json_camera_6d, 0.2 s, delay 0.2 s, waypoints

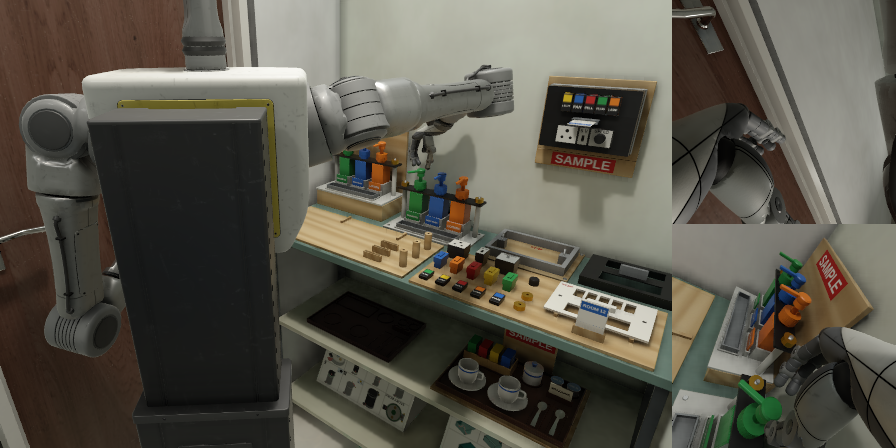R 282 -199 1494, 0 92 39, -50 -34 80, 37, tips 14 24 134, 26 78 135, 7 77 135, -11 43 71. L -528 -182 874, -32 -71 -63, 93 -35 -8, 104, tips 9 10 133, 25 -112 135, 6 -113 135, -11 -113 131. Base. Camera 612, 0 -92 -39
{"right": {"position": [0.282, -0.199, 1.494], "rotation": [-0.869, 0.192, -0.457, -0.496, -0.339, 0.800], "gripper": 0.037, "thumb": [0.014, 0.024, 0.134], "index": [0.026, 0.078, 0.135], "middle": [0.007, 0.077, 0.135], "ring": [-0.011, 0.043, 0.071]}, "left": {"position": [-0.528, -0.182, 0.874], "rotation": [0.157, 0.614, -0.773, 0.935, -0.346, -0.084], "gripper": 0.104, "thumb": [0.009, 0.010, 0.133], "index": [0.025, -0.112, 0.135], "middle": [0.006, -0.113, 0.135], "ring": [-0.011, -0.113, 0.131]}, "base": [0.000, 0.000, 0.000]}

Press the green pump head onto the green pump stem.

{"right": {"position": [0.282, -0.199, 1.494], "rotation": [-0.897, 0.175, -0.405, -0.441, -0.350, 0.826], "gripper": 0.037, "thumb": [0.014, 0.024, 0.134], "index": [0.025, 0.078, 0.135], "middle": [0.007, 0.077, 0.135], "ring": [-0.011, 0.043, 0.072]}, "left": {"position": [-0.528, -0.183, 0.875], "rotation": [0.157, 0.614, -0.773, 0.934, -0.346, -0.085], "gripper": 0.104, "thumb": [0.009, 0.010, 0.133], "index": [0.025, -0.112, 0.135], "middle": [0.006, -0.113, 0.135], "ring": [-0.011, -0.113, 0.131]}, "base": [0.000, 0.000, 0.001]}
